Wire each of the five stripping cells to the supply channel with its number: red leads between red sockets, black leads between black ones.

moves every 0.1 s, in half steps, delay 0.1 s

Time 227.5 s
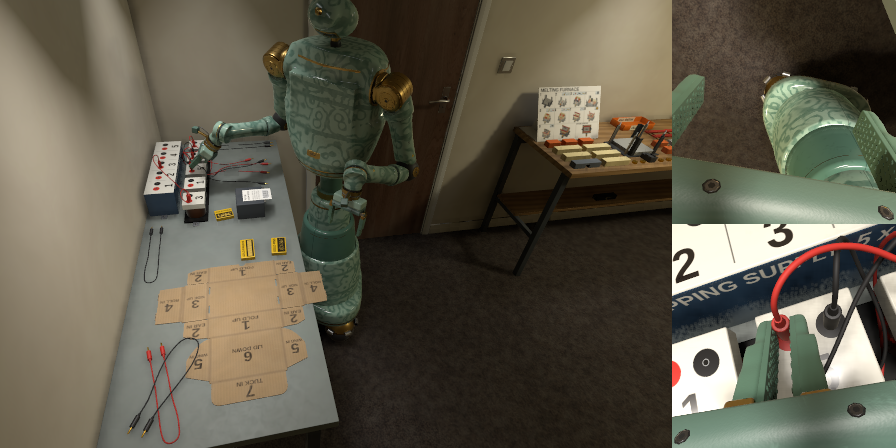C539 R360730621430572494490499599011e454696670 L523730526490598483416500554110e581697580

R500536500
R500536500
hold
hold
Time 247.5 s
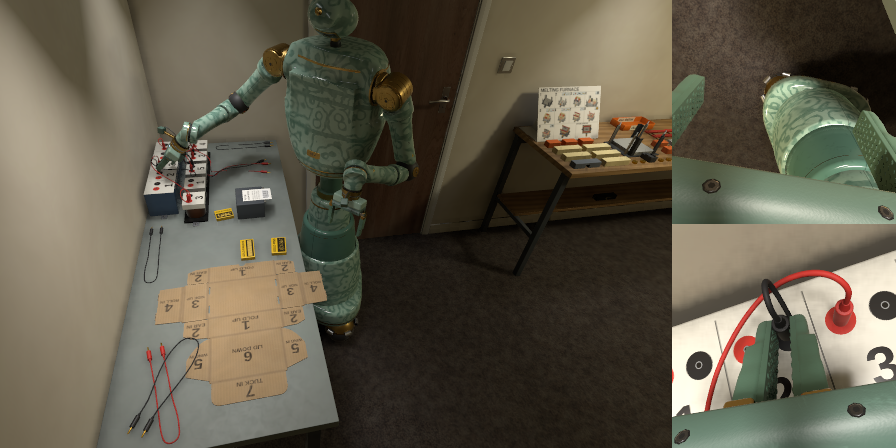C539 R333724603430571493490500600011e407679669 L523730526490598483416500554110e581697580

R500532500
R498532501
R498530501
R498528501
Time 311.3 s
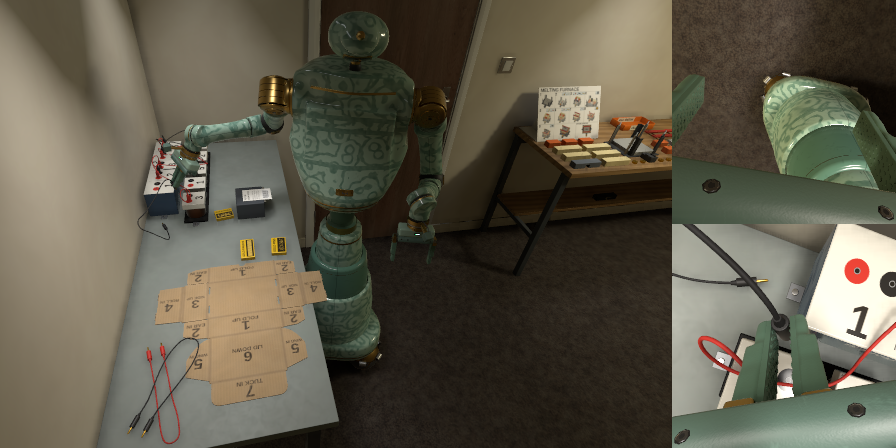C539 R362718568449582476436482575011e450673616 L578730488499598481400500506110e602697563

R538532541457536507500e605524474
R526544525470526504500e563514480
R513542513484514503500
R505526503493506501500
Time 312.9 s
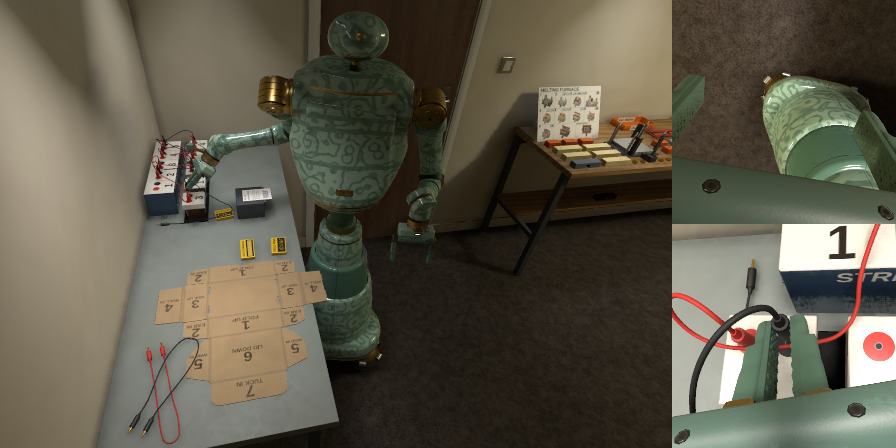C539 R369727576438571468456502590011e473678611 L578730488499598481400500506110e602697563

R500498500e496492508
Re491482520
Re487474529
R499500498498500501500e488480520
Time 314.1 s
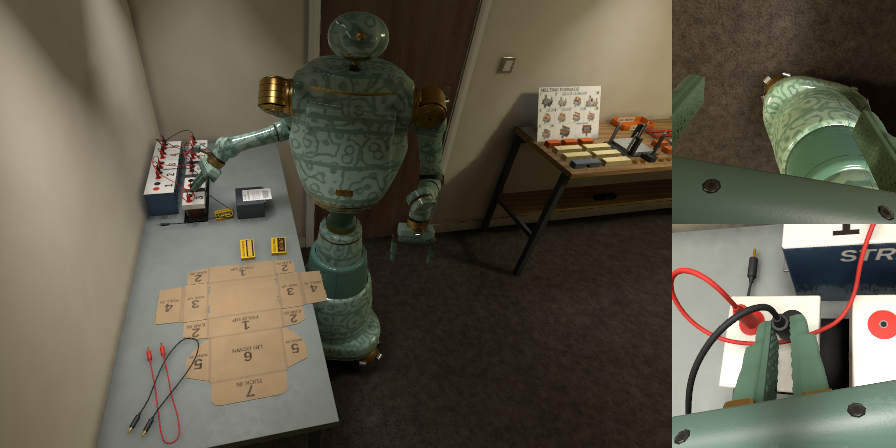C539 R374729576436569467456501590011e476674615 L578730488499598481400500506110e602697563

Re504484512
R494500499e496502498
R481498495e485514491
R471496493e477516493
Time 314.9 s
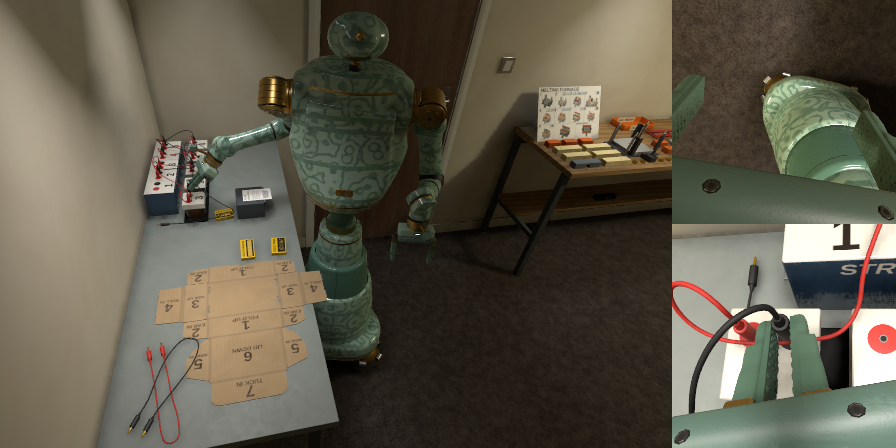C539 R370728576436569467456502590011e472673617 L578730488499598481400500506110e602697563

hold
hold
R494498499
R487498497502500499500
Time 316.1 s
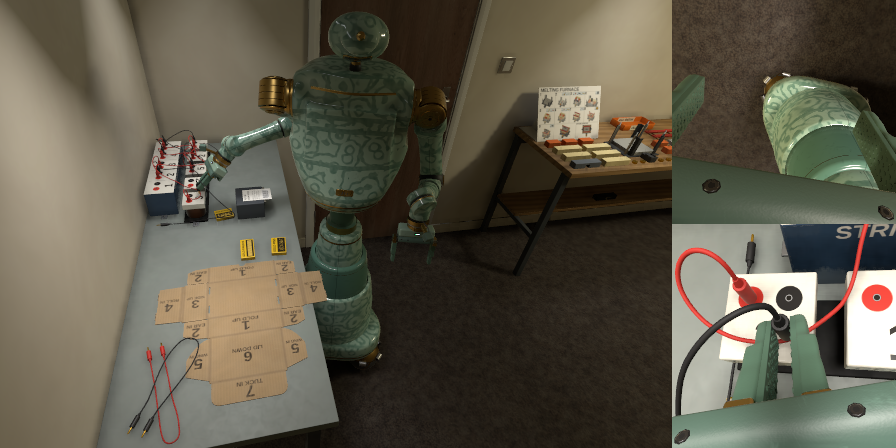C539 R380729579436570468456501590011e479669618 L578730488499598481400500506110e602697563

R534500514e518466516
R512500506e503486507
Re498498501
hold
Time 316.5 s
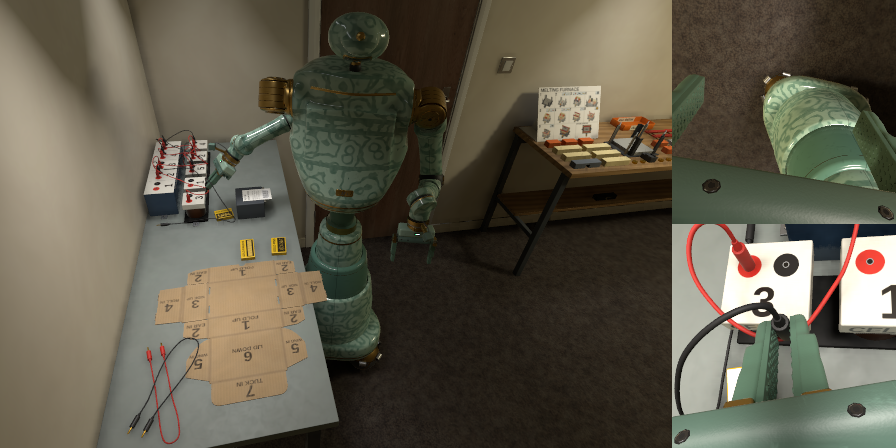C539 R386729581436570467456501590011e484661622 L578730488499598481400500506110e602698563

hold
hold
hold
R481498492
R459498484
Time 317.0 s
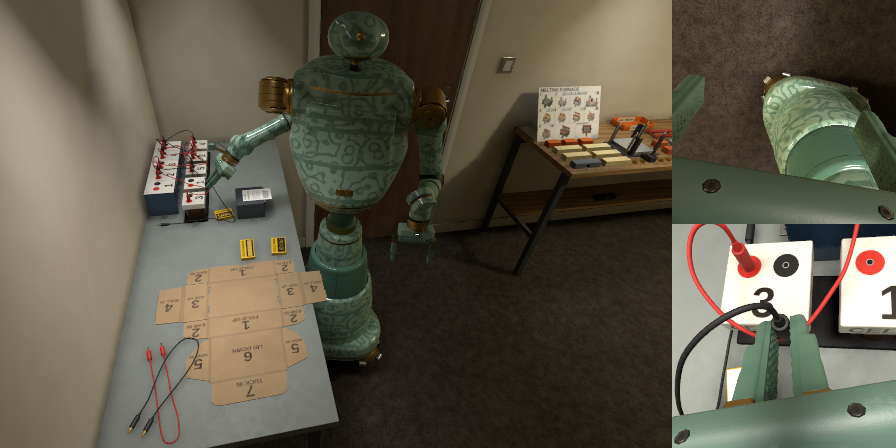C539 R386729581436570468456501590011e484661622 L578730488499598481400500506110e602697563

R442498480
R437500479
R445498480
R457496486500500500500
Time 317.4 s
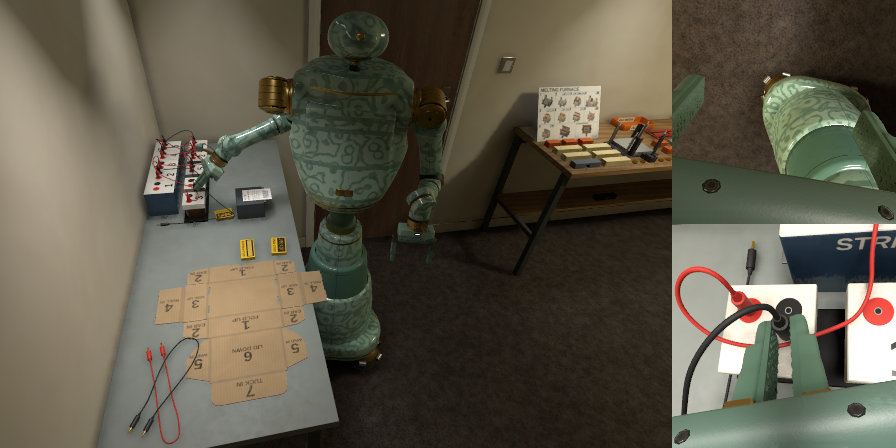C539 R374729577436570467455501590011e474666621 L578730488499598481400500506110e602697563

R478496492
hold
R500500500
hold
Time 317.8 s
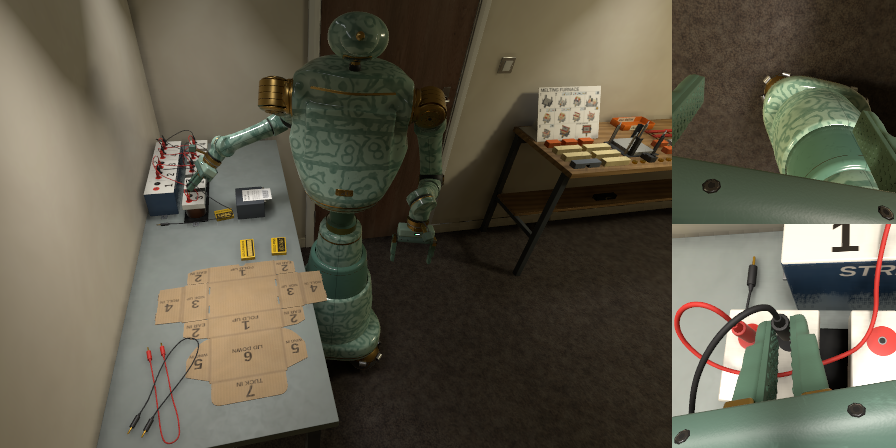C539 R370728576436570467456501590011e469668621 L578730488499598481400500506110e602697563

hold
R500502500
R497504500
R499506498
R500508500
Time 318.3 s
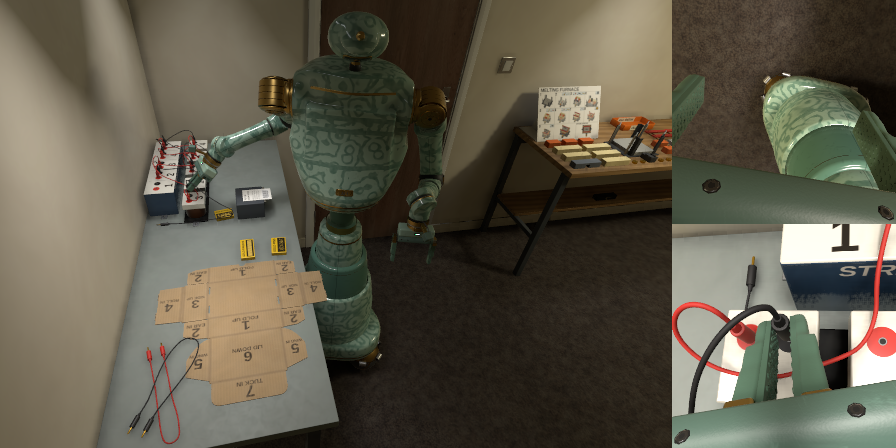C539 R369729576436570467456501590011e468669620 L578730488499598481400500506110e602697563

R500510500
R500510500
R500506500
hold
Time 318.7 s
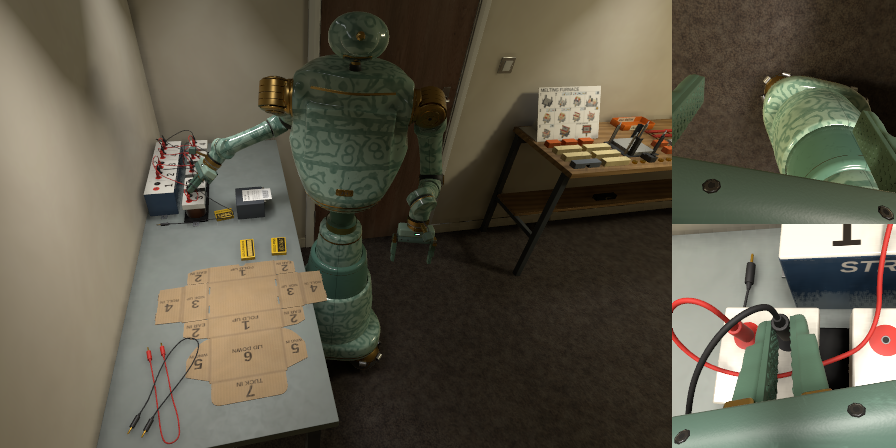C539 R370731575436570467456501590011e468669620 L578730488499598481400500506110e602697563

hold
R500516500
R500528500
R500532500
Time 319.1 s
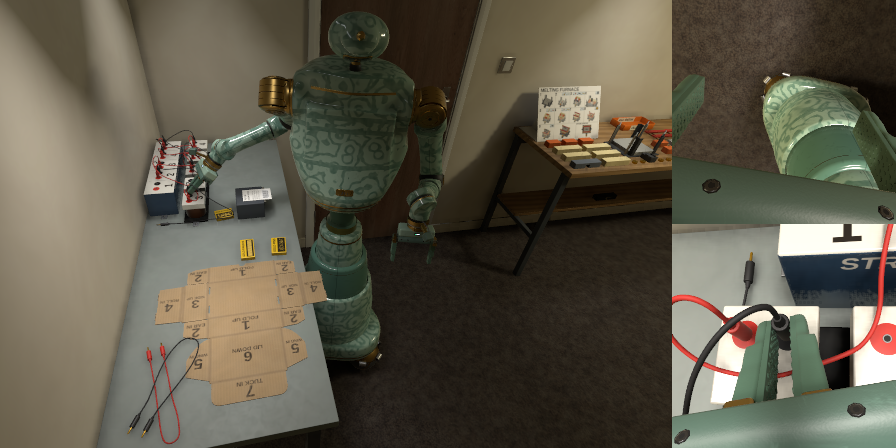C539 R370732575436569467456501590011e468670620 L578730488499598481400500506110e602697563

R499532498
hold
hold
R500518500e496506495
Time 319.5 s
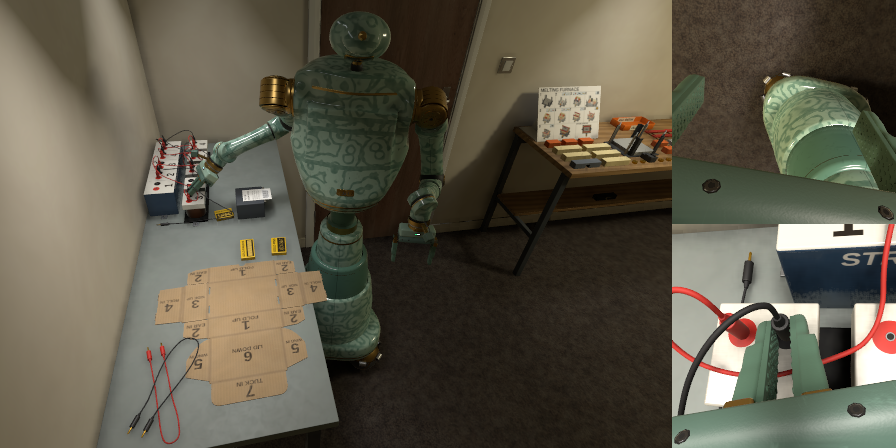C539 R370733575434568467456501590011e468671619 L578730488499598481400500506110e602697563

R500508500e497502500
R500504500e496500501
R500500500e494498502
Re496498501
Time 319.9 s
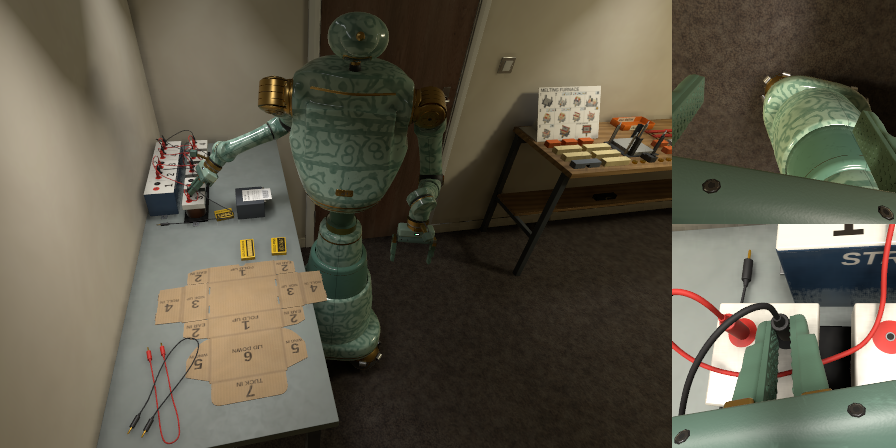C539 R369733575436569467456501590011e469671619 L578730488499598481400500506110e602697563

hold
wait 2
R500500500499500498521
hold
hold
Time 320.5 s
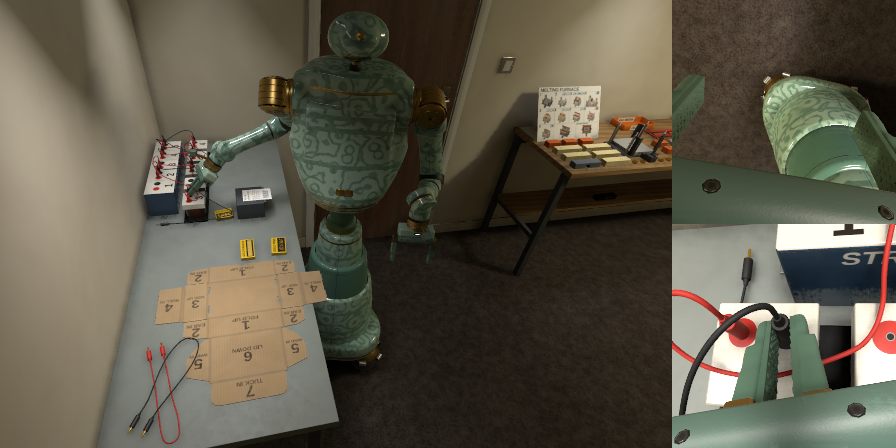C539 R369733575436570467456502590032e468671619 L578730488499598481400500506110e602697563

R500500500
R513490507
R535470518
R549440525510498502500
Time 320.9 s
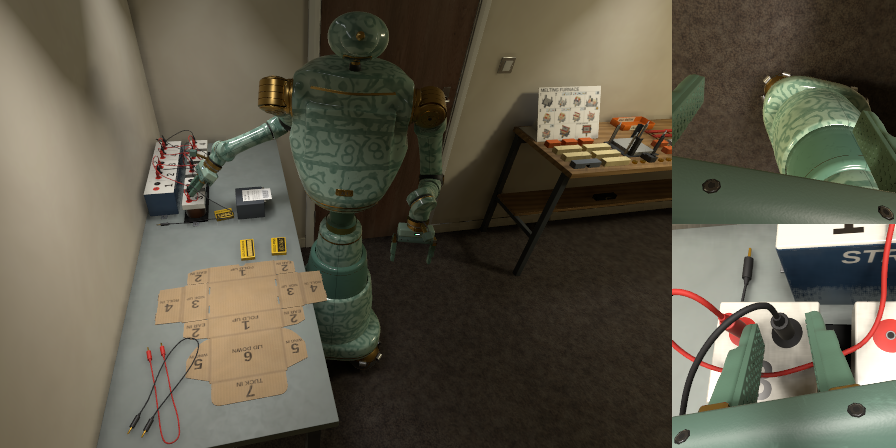C539 R370733576437570467456502590032e469670619 L578730488499598481400500506110e602697563

R543408522523492507500
R522390511543488509500
R496382501566490508500e482494507
R475406492578492504500e432536489
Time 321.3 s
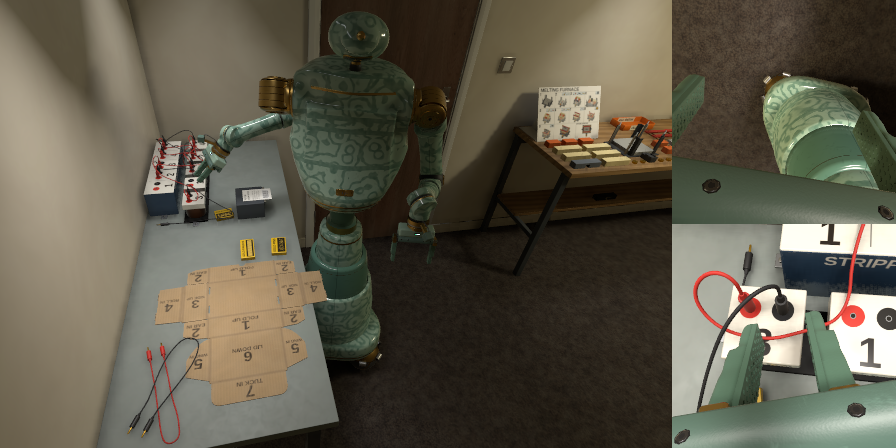C539 R379716580435572476452485586032e478661623 L578730488499598480400500506110e602697563

R463444483581494496500e399582461
R460474479574490486500e375580447
R463488473560484475500e364546456
R466494468541472464500e369506475
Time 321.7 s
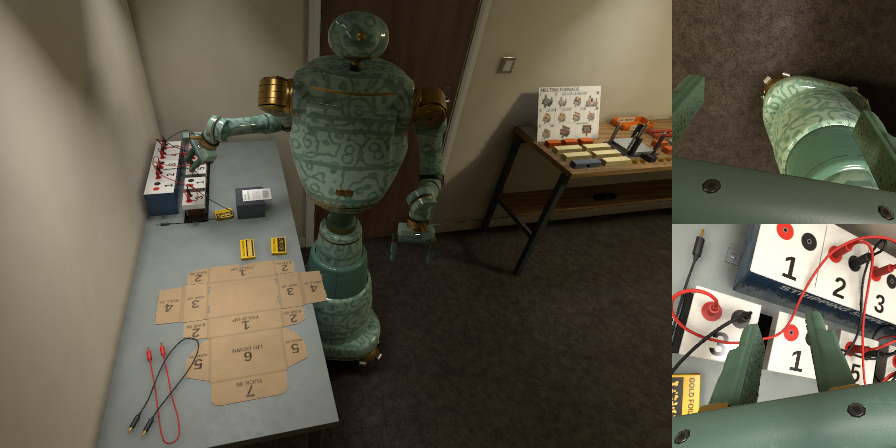C539 R373703577438577513446445564032e460673618 L578730488499598481400500506110e602697563

R468498464520460455500
R470498460502448455500
R469498456489438458500e439488485
R469496453484432467500e459512472
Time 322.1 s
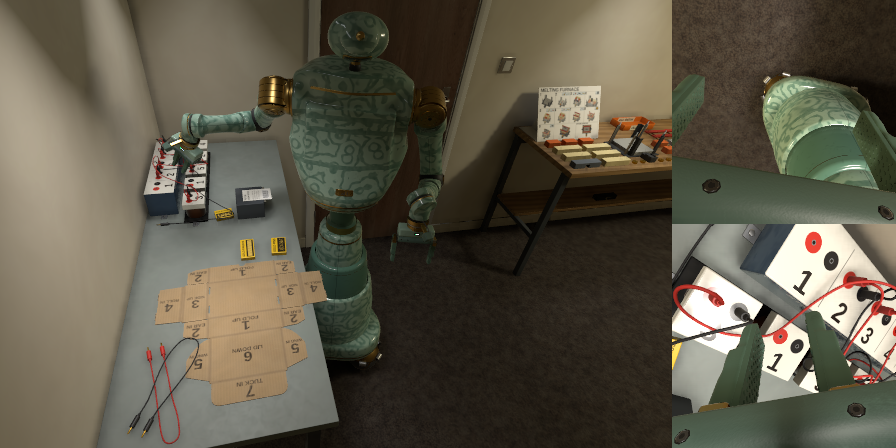C539 R366702570458590514417456535032e437670615 L578730488499598481400500506110e602697563

R467496452484432480500e468514470
R468504457491432495500e477514472
R469520466498432507500
R476538473506432513500
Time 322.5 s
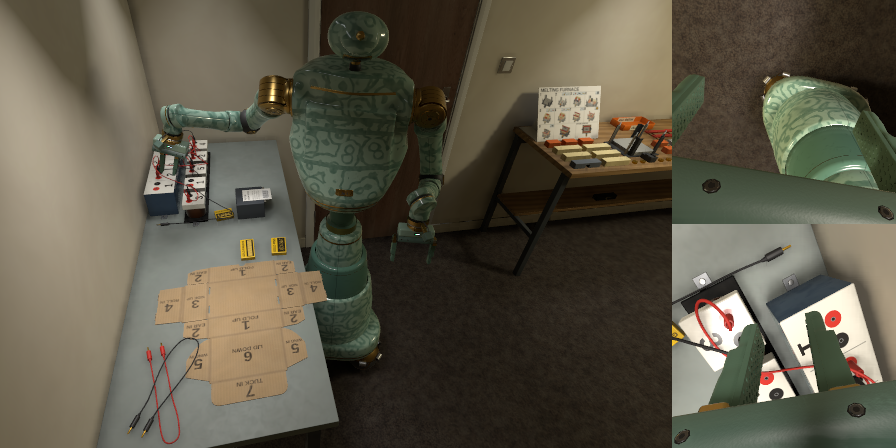C539 R358703559473595487405472487032e429673607 L578730488499598481400500506110e602697563

R480552478511428517500e508524481
R483562483518426516500
R486564486525424515500
R487564487531424513500
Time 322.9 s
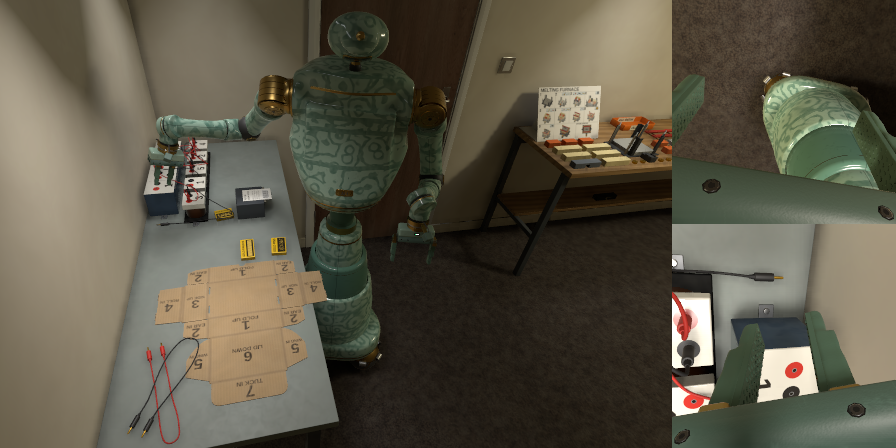C539 R354712555472594482424467444032e429676604 L578730488499598481400500506110e602697563

R486566489537422511500
R484578490539428510500
R485602491538436505500e478512466
R489604493531450503500
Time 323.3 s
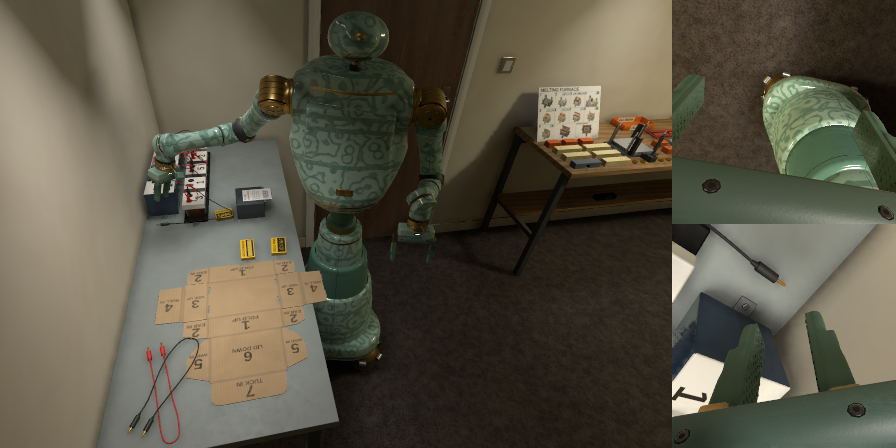C539 R351727553473596491468483407032e424676601 L578730488499598481400500506110e602697563

R493582495523466502500
R496548498513482503500
R500520500504492502500
hold
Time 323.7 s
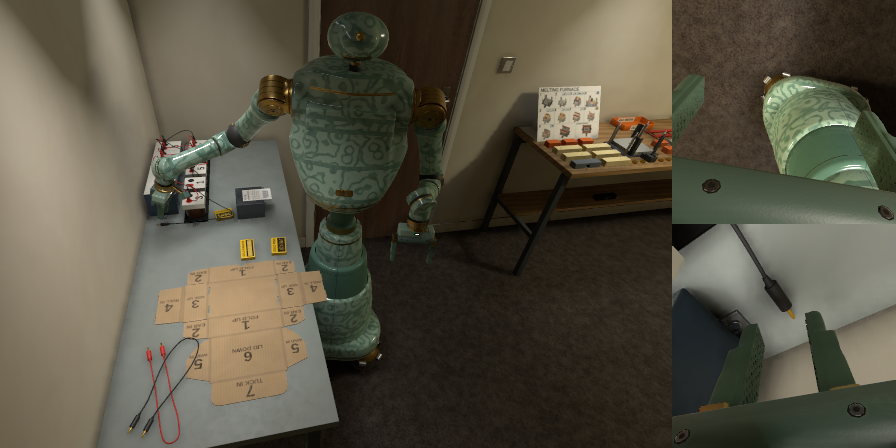C539 R349744552473596501494499400032e421679594 L578730488499598481400500506110e602697563

hold
hold
R497516500500502500491
R496530501
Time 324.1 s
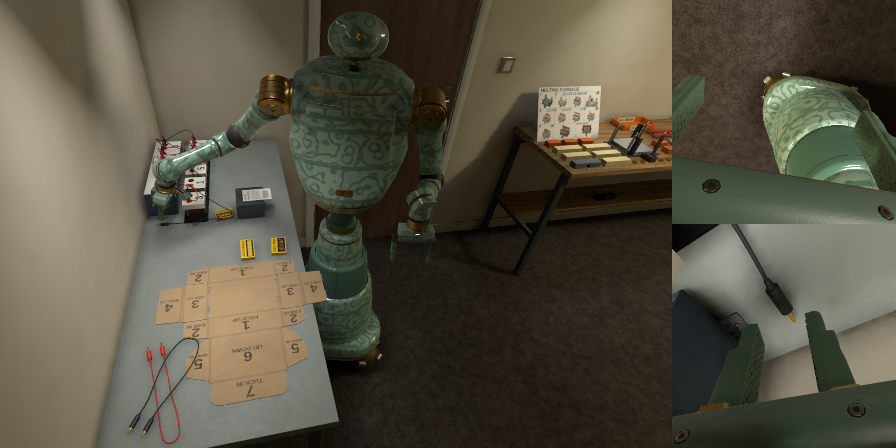C539 R349745552473596501495499400032e421679594 L578730488499598481400500506110e602697563

R494534502
R496532501500502500500
R498530501
R500526500501500502500
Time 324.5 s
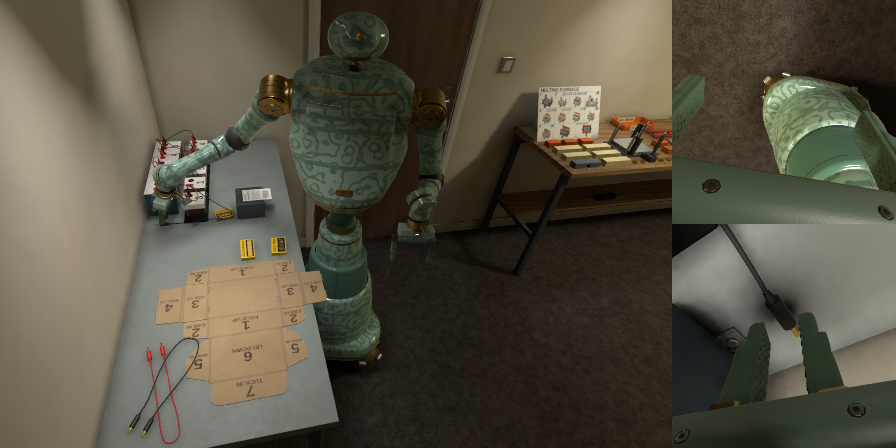C539 R348752552473596501494500400023e420680592 L578730488499598481400500506110e602697563

R500520500
R500512497500500500500
R503504487
R507500474
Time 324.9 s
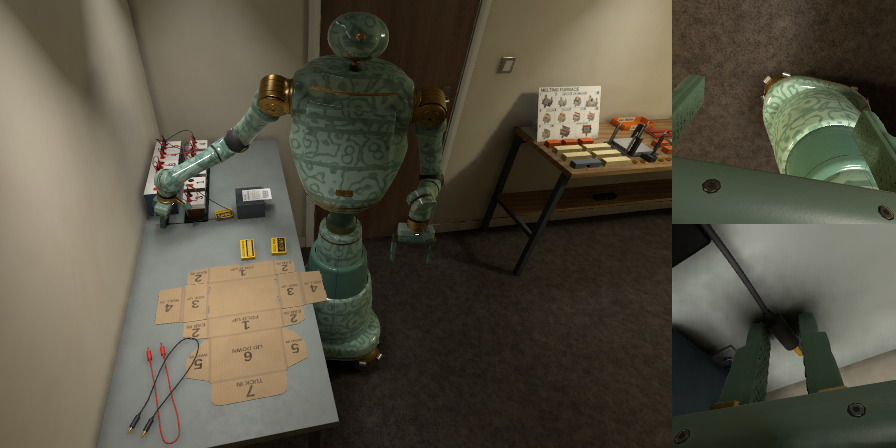C539 R348756552473596502494500400023e420681590 L578730488499598481400500506110e602697563

R511500463501500507500e513516484
R513500459501500517500
R513500462501498527500
R512498470502496534500
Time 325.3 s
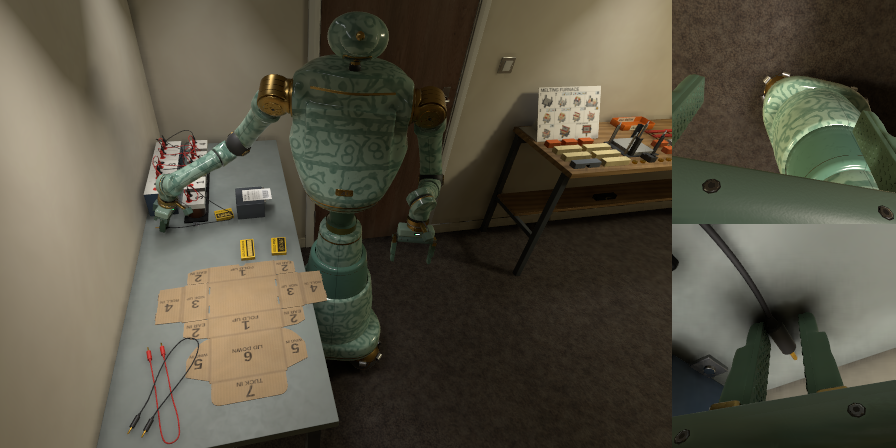C539 R350756545467594503494501400023e423684587 L578730488499598481400500506110e602697563

R510500477500494538500
R507500484499494540500
R505502491500494538500
R506504495501496536500
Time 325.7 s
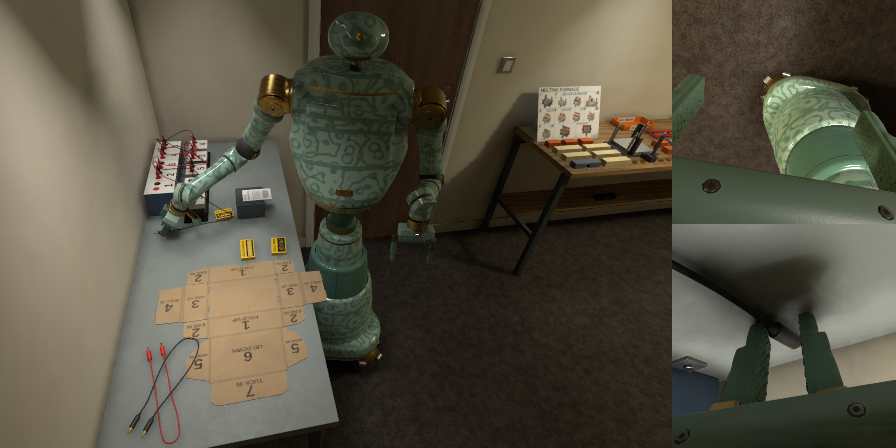C539 R351755540443582502497500400023e431688588 L578730488499598481400500506110e602697563

R504506499500498523500
hold
R503508500
hold
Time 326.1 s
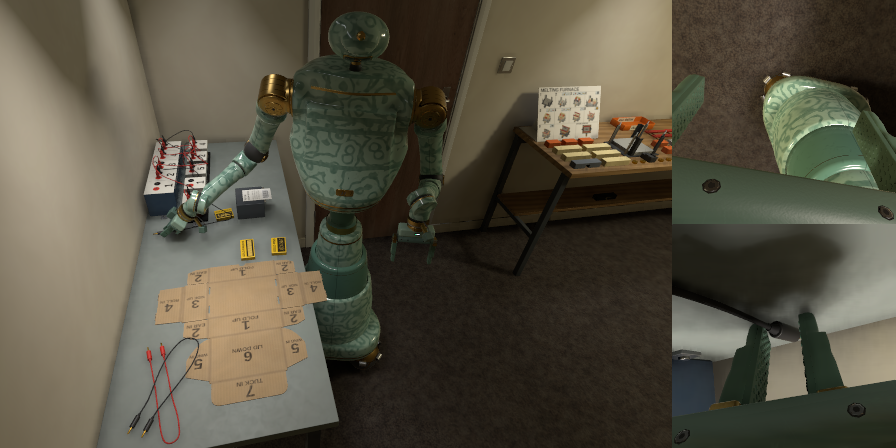C539 R352755540428569501499500400023e437691588 L578730488499598481400500506110e602697563

R501508502499498496500
R493502501499494496500
R483498501500488497500
R478500502500490500500
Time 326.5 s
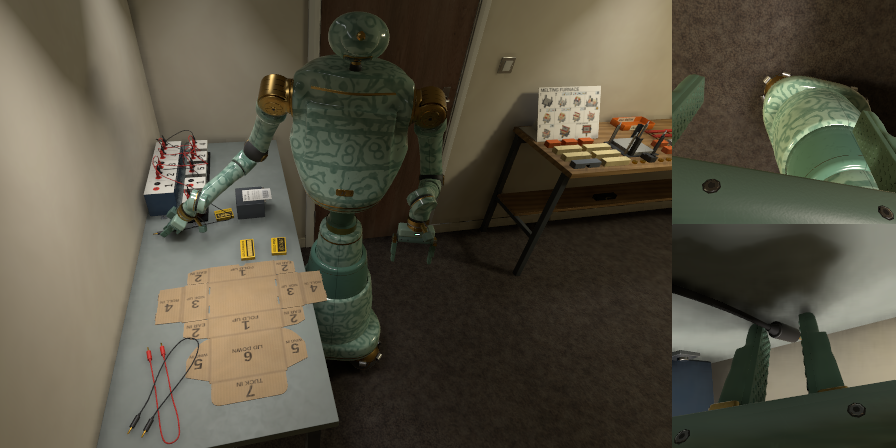C539 R352755540429570500501500400023e436690589 L578730488499598481400500506110e602697563

R486502501500494500500
R494502502
R496502501
hold
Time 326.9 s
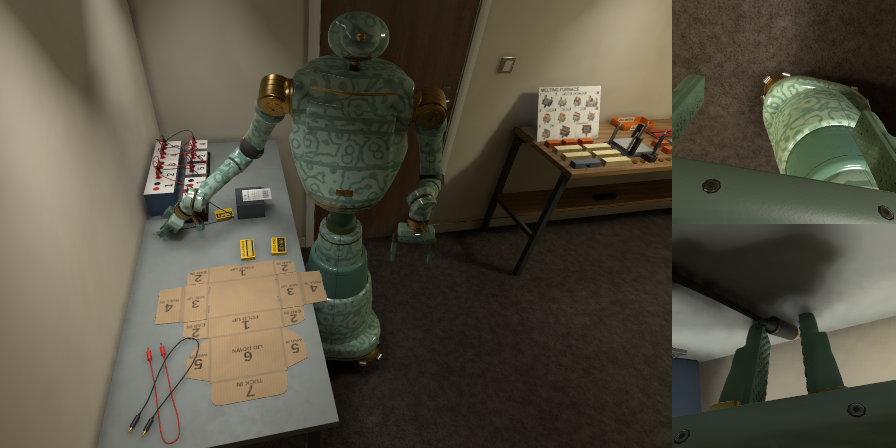C539 R349755539429570496506500400023e433688590 L578730488499598481400500506110e602697563

hold
R498502501499500498477
hold
R498502501500500500500
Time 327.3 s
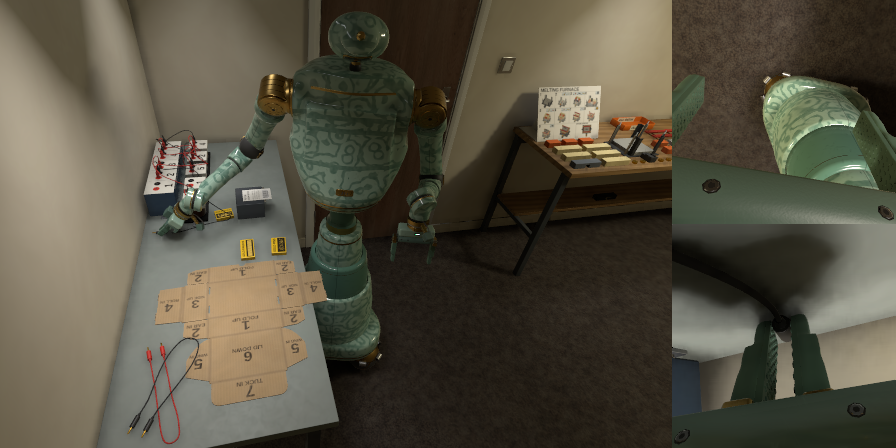C539 R349755540430571496506500400011e433688590 L578730488499598481400500506110e602697563

hold
hold
hold
R500466500e506498511
R502430499496504498500
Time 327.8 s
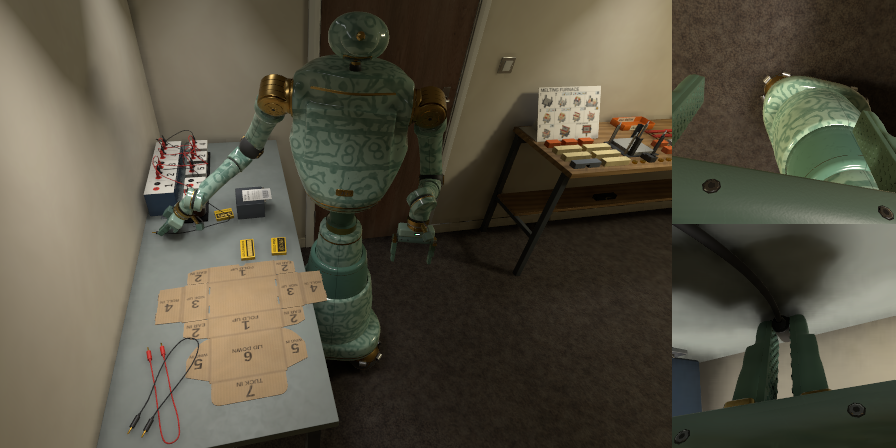C539 R348755540429571496506500400011e433688590 L578730488499598481400500506110e602697563

R510400500479516496500
R520388502464528493500
R524392501451530491500
R526400500444528488500e543500522
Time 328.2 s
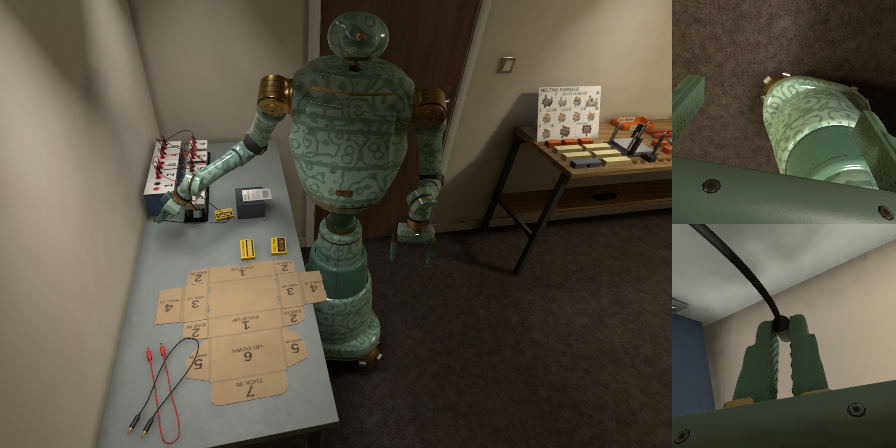C539 R351737540431572493496486401011e437686596 L578730488499598481400500506110e602697563

R524408498442526485500
R524408498441522481500
R524410498441518478500
R521412501440518477500
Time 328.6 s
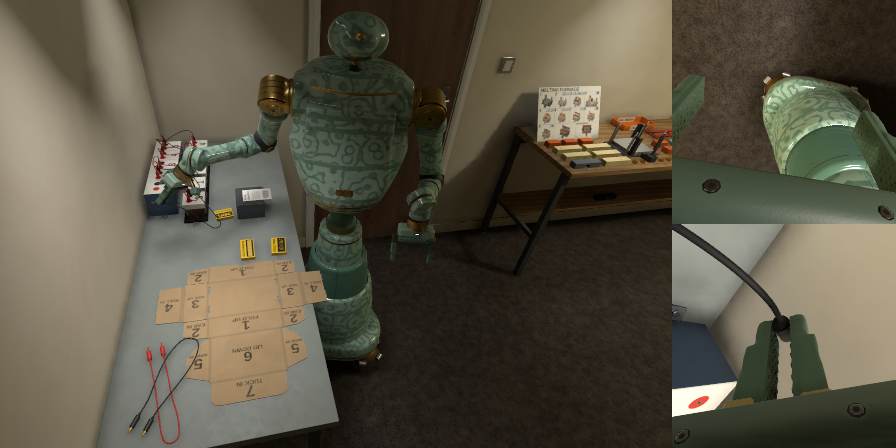C539 R356717539436573476475450417011e444685602 L578730488499598481400500506110e602697563

R514422514442518473500e512476534
R505432532444518468500
R495444551445520467500
R486450563450526466500
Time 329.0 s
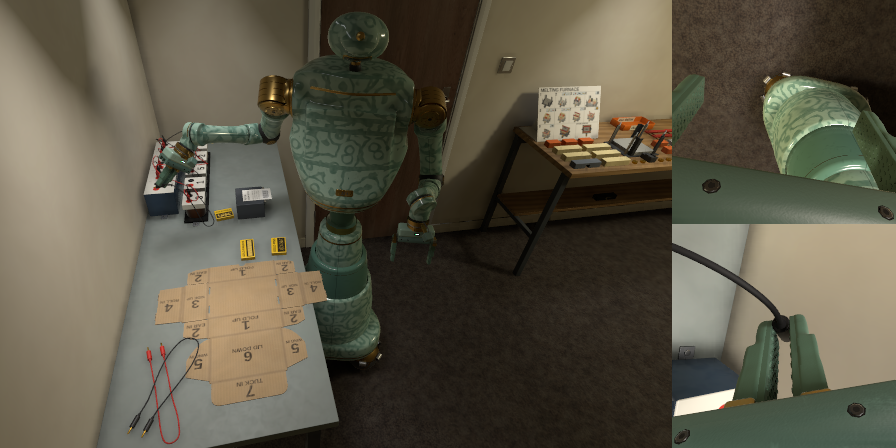C539 R360701542445569453454428447010e447679609 L578730488499598481400500506110e602697563

R483454571455532464500
R481454575463536463500e504462533
R479454579467544465500e505476519
R479460582474550467500e505488509
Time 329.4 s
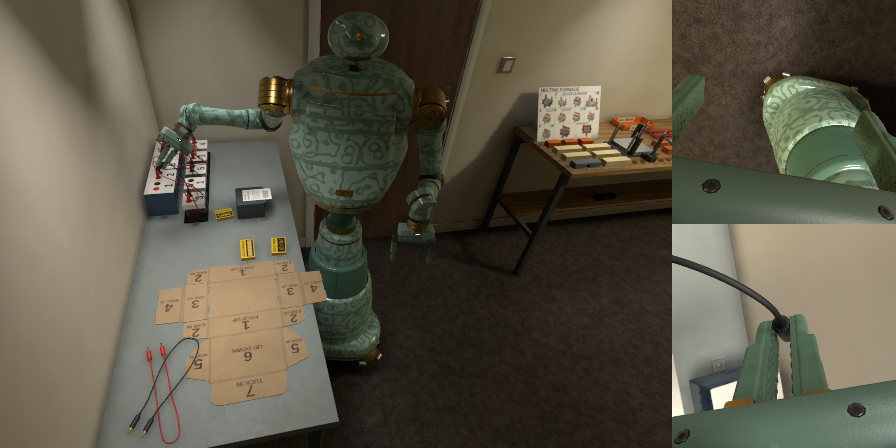C539 R356690557451565442428432484011e448671618 L578730488499598481400500506110e602697563

R472476587482554471500e500504497
R463496591485556476500e496506495
R454512596488560479500e496502498
R452524600489562483500e494500499
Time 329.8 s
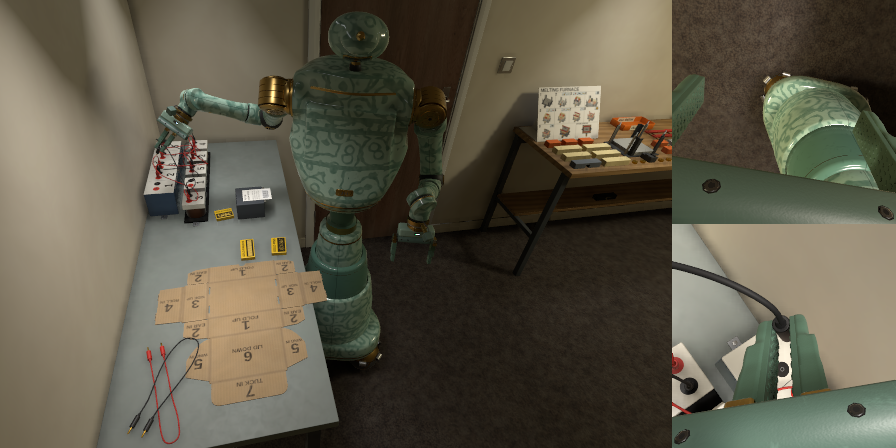C539 R351685575444567452417449525011e448670619 L578730488499598481400500506110e602697563

R451528601489564486500e492502496
R451528601486564489500e487508490
R451528601480562491500e481510487
R451532604477560493500e475510485
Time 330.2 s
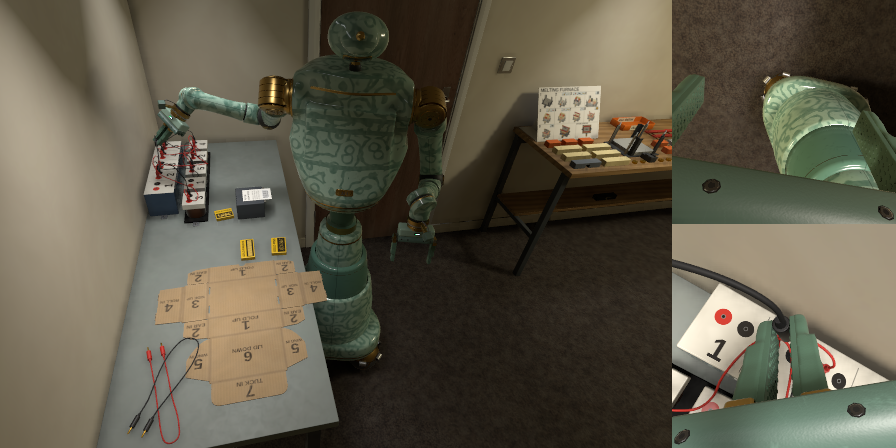C539 R341690596435570472433463564011e446670618 L578730488499598481400500506110e602697563

R451542601471556493500e469510481
R453556595465552495500
R464588573465544495500
R477612544471534495500
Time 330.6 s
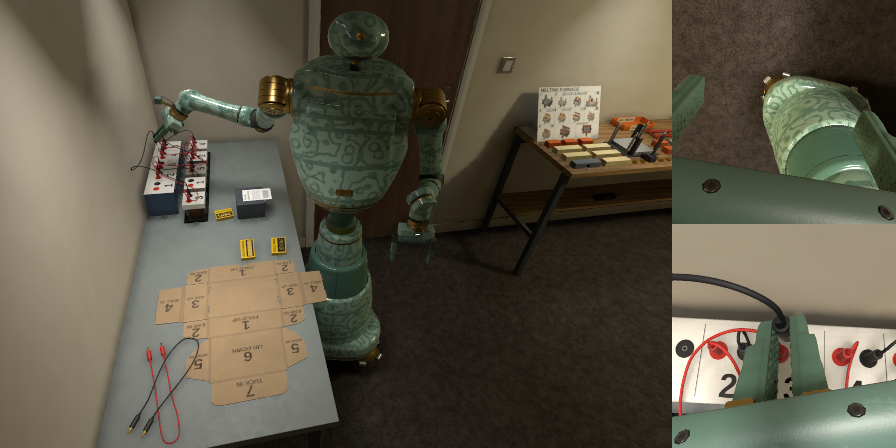C539 R330698617430569483463484592011e440672614 L578730488499598481400500506110e602697563

R489598522483520498500
R496570508
R501536502502502499500
hold
